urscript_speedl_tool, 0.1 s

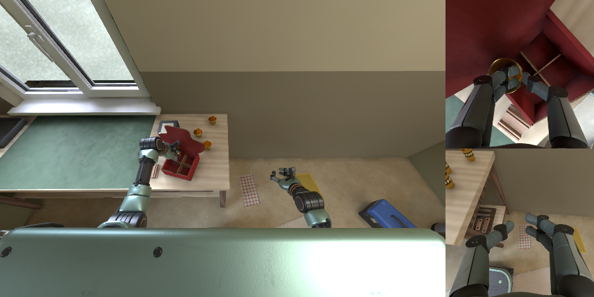R 280 697 297, -11 64 76, 99 0 15, 18, tips 0 -18 146, 12 17 146, -12 17 146. L -264 742 425, 14 93 34, 48 24 -84, 0, tips 0 9 144, 12 -8 147, -12 -8 146. Base. Head 0 57. Camera 847, 0 85 53, 100 0 0

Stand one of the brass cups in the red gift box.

speedl(in_tool([0.000, 0.000, 0.000, 0.00, 0.00, 0.00]), a=5) # right
rq_move(218) # right
set_thumb([0.000, 0.000, 0.000]) # right
set_index([0.000, 0.000, 0.000]) # right
set_middle([0.000, 0.000, 0.000]) # right
speedl(in_tool([-0.035, 0.028, 0.106, 0.00, 0.00, 0.00]), a=5) # left
rq_move(255) # left
set_thumb([0.000, 0.000, 0.000]) # left
set_index([0.000, 0.000, 0.000]) # left
set_middle([0.000, 0.000, 0.000]) # left
set_base([0.000, 0.000, 0.00])
set_head([0.00, 0.00])
